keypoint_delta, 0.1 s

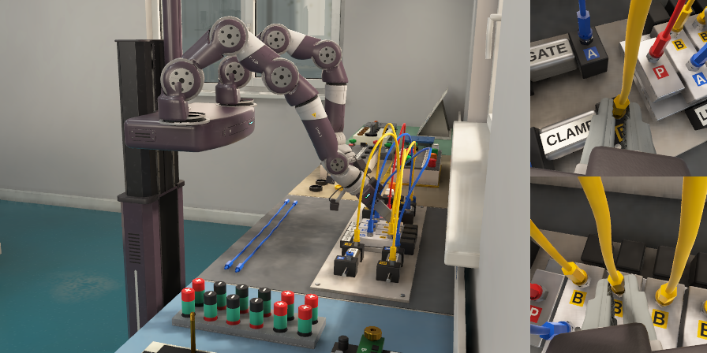R 346 481 1533, 71 70 6, 7 1 -100, 12. L 327 479 1720, 48 69 -53, -75 1 -66, 12. Base. Camera 559, 0 23 97, 100 0 0

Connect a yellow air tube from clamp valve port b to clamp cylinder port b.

R500509500495506487493506511 L501509498504506513486507498 B500500500
